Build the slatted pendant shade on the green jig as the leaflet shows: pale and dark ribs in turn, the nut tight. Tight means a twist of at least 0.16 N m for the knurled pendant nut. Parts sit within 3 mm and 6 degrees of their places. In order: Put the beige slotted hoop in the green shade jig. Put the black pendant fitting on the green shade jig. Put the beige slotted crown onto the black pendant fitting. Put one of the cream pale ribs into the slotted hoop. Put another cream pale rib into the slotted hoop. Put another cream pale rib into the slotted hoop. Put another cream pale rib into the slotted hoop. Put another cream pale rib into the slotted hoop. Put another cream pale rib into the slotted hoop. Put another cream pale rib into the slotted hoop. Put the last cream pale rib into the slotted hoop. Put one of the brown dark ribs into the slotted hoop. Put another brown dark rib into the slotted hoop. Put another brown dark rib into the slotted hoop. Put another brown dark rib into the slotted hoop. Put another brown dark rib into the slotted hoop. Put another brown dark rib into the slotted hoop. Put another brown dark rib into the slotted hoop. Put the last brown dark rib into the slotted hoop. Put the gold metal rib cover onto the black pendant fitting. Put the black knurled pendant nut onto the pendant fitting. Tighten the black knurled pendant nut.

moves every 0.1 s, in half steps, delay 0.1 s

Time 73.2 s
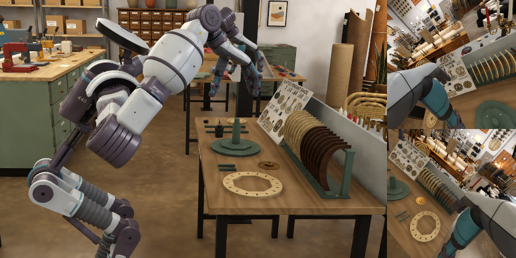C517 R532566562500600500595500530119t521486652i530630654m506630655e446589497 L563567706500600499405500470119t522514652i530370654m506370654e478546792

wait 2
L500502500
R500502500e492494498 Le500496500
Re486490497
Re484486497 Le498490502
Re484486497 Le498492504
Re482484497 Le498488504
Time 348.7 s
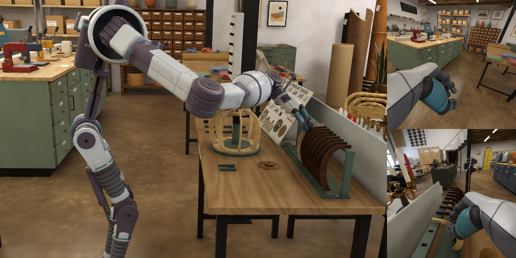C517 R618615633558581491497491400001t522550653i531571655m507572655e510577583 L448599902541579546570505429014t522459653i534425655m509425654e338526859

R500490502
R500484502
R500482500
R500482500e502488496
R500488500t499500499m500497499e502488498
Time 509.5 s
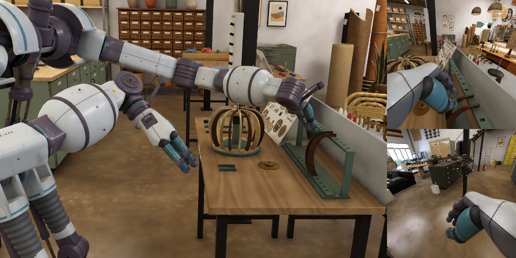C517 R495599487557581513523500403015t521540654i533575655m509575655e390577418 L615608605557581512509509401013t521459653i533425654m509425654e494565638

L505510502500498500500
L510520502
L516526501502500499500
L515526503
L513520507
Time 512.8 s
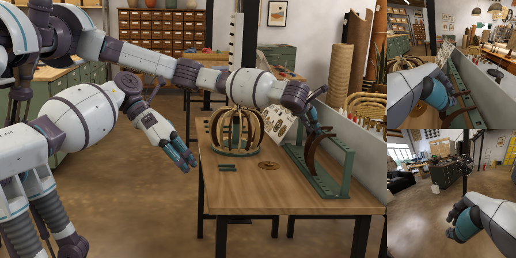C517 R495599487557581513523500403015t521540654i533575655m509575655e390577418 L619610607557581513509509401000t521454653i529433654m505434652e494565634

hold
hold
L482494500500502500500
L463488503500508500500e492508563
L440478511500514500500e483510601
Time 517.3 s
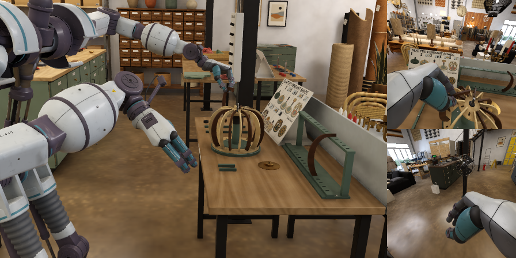C517 R495599487557581513523500403015t521540654i533575655m509575655e390577418 L542595708527579445408504461000t521454653i529433654m505434652e396519744

L503572492
L502554495
L503534496
L502514499
L499506498
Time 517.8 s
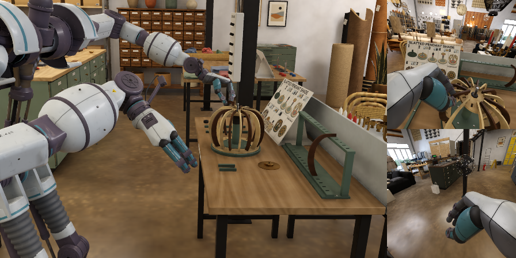C517 R495599487557581513523500403015t521540654i533575655m509575655e390577418 L543607707527579445408504461000t521454653i529433654m505434652e400521743

hold
hold
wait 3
L501502502
L502506504
L502510508497502499500
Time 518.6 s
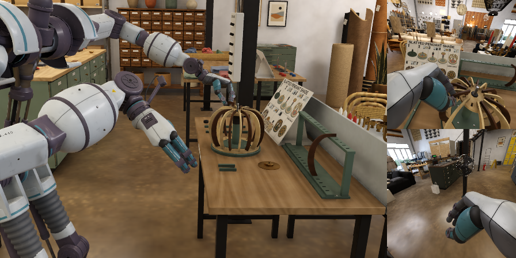C517 R495599487557581513523500403015t521540654i533575655m509575655e390577418 L543608707527579445408504461000t521454653i529433654m505434652e401522743

L502510508
L503506505
L500506500500502500500
hold
hold
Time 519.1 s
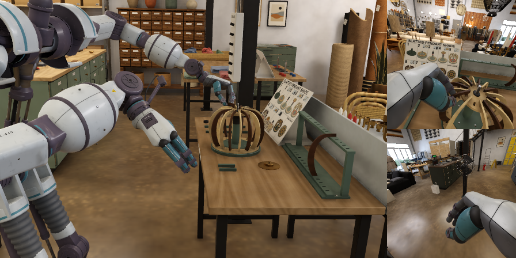C517 R495599487557581513523500403015t521540654i533575655m509575655e390577418 L543610708526578444407504463000t521454653i529433654m505434652e401523743

hold
hold
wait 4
L499502503
L499502503500502500500
L499502503
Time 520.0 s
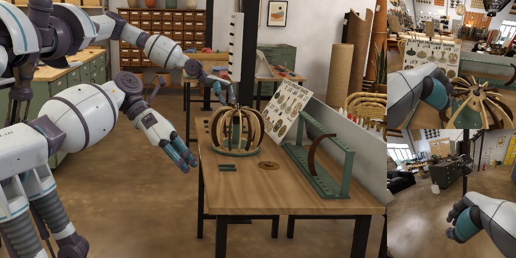C517 R495599487557581513523500403015t521540654i533575655m509575655e390577418 L543610708526579444407504463000t521454653i529433654m505434652e401523743

hold
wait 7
L502500499
L501500497
hold
hold
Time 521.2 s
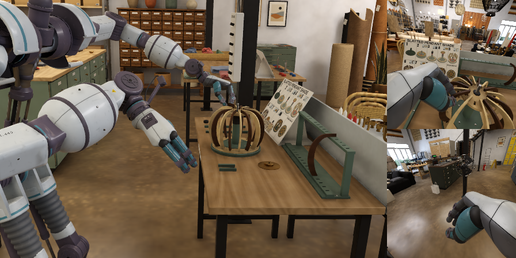C517 R495599487557581513523500403015t521540654i533575655m509575655e390577418 L543610708526578444407504463000t521454653i529433654m505434652e401523743

L500502500
L500504500
L500504500
L500504500
hold
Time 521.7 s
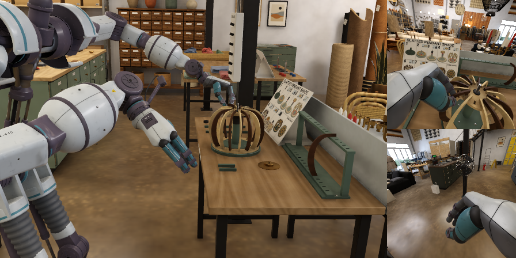C517 R495599487557581513523500403015t521540654i533575655m509575655e390577418 L543611708526578444407504463000t521454653i529433654m505434652e402524743

L500502500
L500504500
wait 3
L500502500
L500500500
L500498500
L500494500
hold
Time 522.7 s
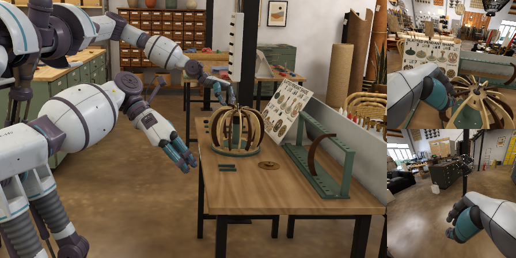C517 R495599487557581513523500403015t521540654i533575655m509575655e390577418 L543611708526578444407504463000t521454653i529433654m505434652e402524743

L500496500
L500498500
hold
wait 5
L500502500
hold
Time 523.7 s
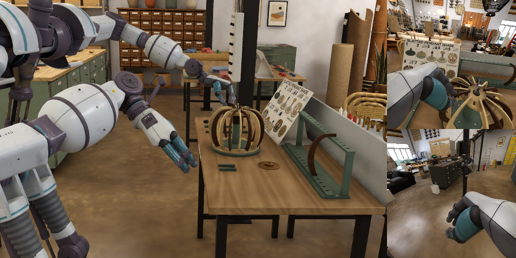C517 R495599487557581513523500403015t521540654i533575655m509575655e390577418 L543610708526578444407504463000t521454653i529433654m505434652e401523743

L500504500
hold
L500504500
hold
L500504500
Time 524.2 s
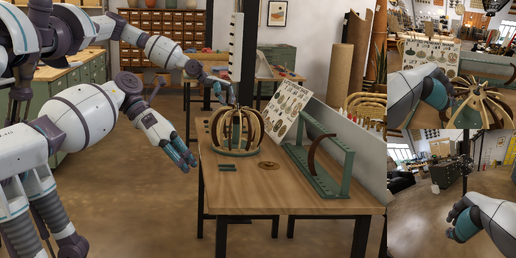C517 R495599487557581513523500403015t521540654i533575655m509575655e390577418 L543611708526578444407504463000t521454653i529433654m505434652e402524743

hold
L500504500
hold
L500502500
hold
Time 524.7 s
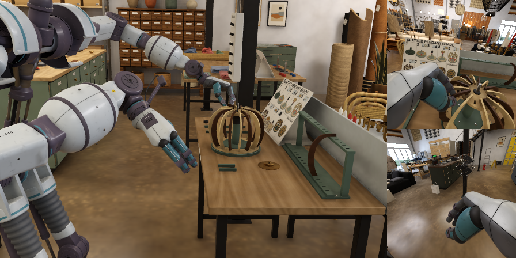C517 R495599487557581513523500403015t521540654i533575655m509575655e390577418 L543611708526578444407504463000t521454653i529433654m505434652e402524743

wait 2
L500498500
L500496500
L500494500
L500494500
L500496500
L500498500
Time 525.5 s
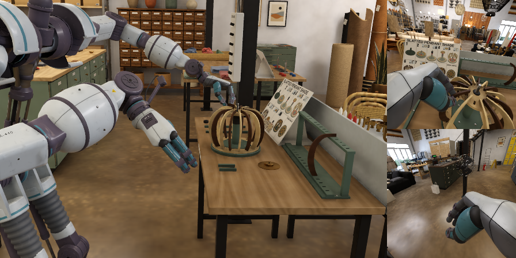C517 R495599487557581513523500403015t521540654i533575655m509575655e390577418 L543610708526578444407504463000t521454653i529433654m505434652e402524743

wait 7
L500502500
hold
L500504500
hold
L500504500
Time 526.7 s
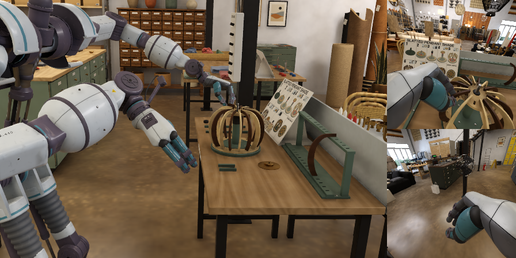C517 R495599487557581513523500403015t521540654i533575655m509575655e390577418 L543611708526578444407504463000t521454653i529433654m505434652e402524743

hold
L500504500
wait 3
L500502500
L500500500
L500498500
L500494500
hold
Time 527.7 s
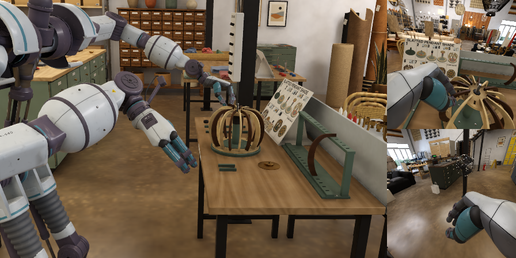C517 R495599487557581513523500403015t521540654i533575655m509575655e390577418 L543611708526578444407504463000t521454653i529433654m505434652e402524743

L500496500
L500498500
hold
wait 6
L498500501
hold
